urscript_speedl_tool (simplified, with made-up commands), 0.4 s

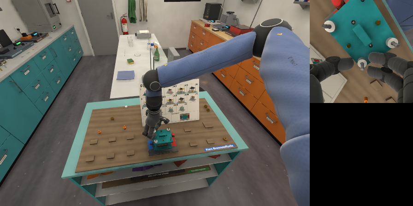R -5 652 461, 0 100 1, -54 1 -84, 26, tips 0 -26 159, 15 22 160, -15 22 160. Base. Head -4 42. Camera 757, 0 67 74, 100 0 0

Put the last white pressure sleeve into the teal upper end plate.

speedl(in_tool([-0.011, 0.001, -0.029, 0.00, 0.00, 0.01]), a=5)
rq_move(211)
set_thumb([0.000, 0.003, 0.000])
set_index([0.000, 0.000, 0.000])
set_middle([0.000, 0.000, 0.000])
set_base([0.000, 0.000, 0.000])
set_head([0.00, 0.00])
